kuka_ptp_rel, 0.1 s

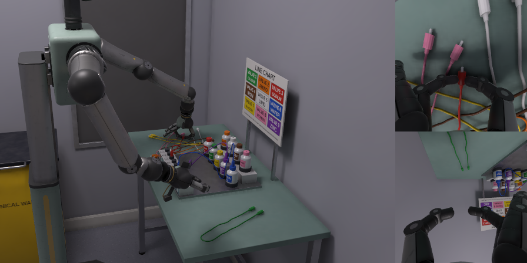R joints 40 102 -106 113 36 5 -16, 422 -505 228, 86 20 -47, -23 97 -1, 24, tips 0 -22 129, 23 99 132, 0 20 131, -23 102 129. L joints 65 10 -129 15 -56 18 -96, 626 385 3, -2 24 -97, 88 -46 -13, 9, tips 0 15 129, 23 -102 129, 0 -12 131, -23 -102 129. Torso joints 928. Base. Camera -59 -1771 993, 31 87 -39, 95 -32 3

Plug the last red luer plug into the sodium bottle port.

R: GRIP(23.8)
L: PTP_REL {A1 0.83, A2 1.87, A3 4.67, A4 2.74, A5 -1.46, A6 -4.40, A7 -2.07}
L: GRIP(0.0)
L: SET_thumb({thumb_x 0.0, thumb_y -6.3, thumb_z -3.8})
L: SET_index({index_x 0.0, index_y 3.8, index_z 3.8})
L: SET_middle({middle_x 0.0, middle_y 10.5, middle_z -6.9})
L: SET_ring({ring_x 0.0, ring_y 4.0, ring_z 4.1})
